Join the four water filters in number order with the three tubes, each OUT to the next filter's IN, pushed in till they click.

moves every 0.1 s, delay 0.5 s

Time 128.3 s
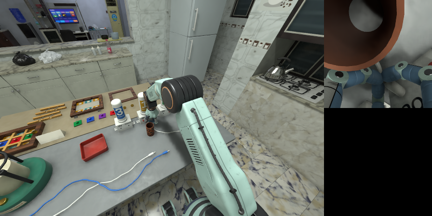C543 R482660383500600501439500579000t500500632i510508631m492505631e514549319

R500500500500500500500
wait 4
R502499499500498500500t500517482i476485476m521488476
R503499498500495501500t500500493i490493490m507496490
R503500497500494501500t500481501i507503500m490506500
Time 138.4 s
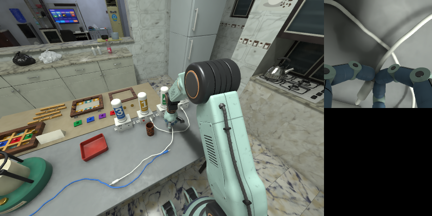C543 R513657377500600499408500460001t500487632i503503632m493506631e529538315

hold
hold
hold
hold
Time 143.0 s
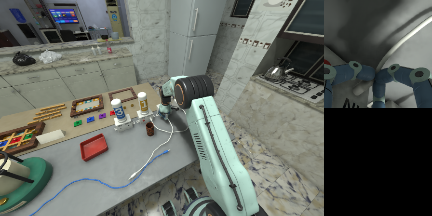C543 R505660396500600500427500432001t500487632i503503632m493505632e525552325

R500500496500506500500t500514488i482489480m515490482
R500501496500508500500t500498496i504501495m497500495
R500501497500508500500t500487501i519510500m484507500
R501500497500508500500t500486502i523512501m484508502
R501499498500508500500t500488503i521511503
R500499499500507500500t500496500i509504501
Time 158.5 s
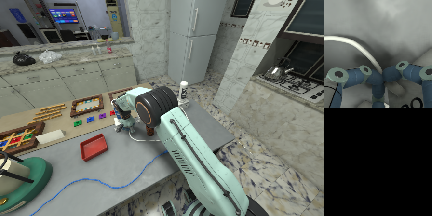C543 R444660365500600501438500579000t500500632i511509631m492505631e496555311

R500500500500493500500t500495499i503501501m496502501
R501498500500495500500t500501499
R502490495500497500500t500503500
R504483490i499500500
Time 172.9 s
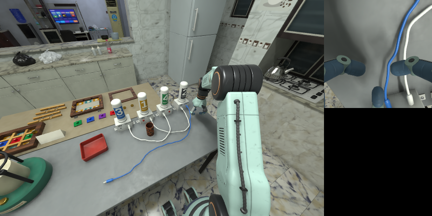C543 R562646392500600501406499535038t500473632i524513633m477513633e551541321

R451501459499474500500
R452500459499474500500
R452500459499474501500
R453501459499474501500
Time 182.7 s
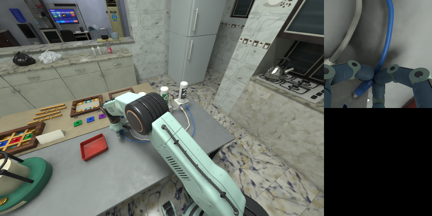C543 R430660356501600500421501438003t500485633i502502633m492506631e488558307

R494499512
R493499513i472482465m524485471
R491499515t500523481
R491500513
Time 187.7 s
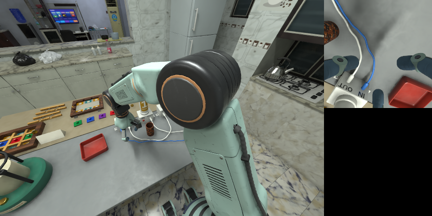C543 R455625336499600501414500450059t500462640i532519639m467519639e515523287

hold
hold
hold
hold
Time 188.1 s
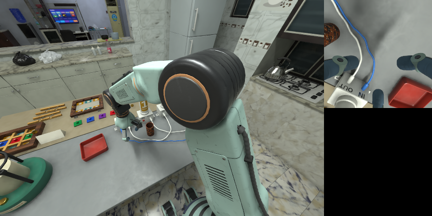C543 R455625336500600500414500450059t500462640i532519639m467519639e515523287

hold
hold
hold
hold
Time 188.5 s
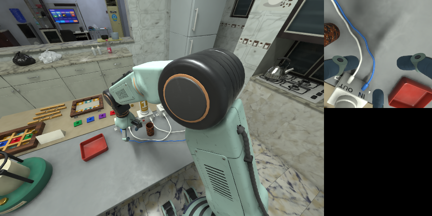C543 R455625336500600500414500450059t500462640i532519639m467519639e515523287

hold
hold
hold
hold
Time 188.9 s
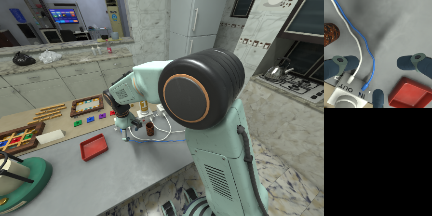C543 R455625336500600500414500450059t500462640i532519639m467519639e515523287

done
